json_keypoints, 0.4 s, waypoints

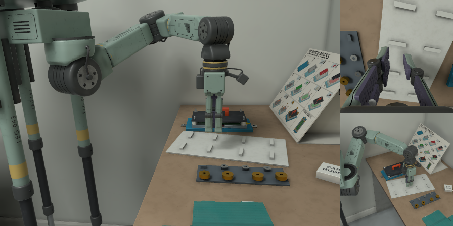R 607 81 86, -1 1 -100, -21 98 1, 25. Base. Camera 762 -627 339, -36 89 -29, 93 36 -4
{"arm": {"points": [608.1, 80.4, 205.8, 611.5, 59.3, 85.6, 602.1, 103.0, 86.0]}, "base": [0.0, 0.0, 0.000]}

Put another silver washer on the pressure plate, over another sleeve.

{"arm": {"points": [656.1, -16.8, 172.6, 660.3, -38.6, 52.6, 650.9, 5.2, 52.7]}}
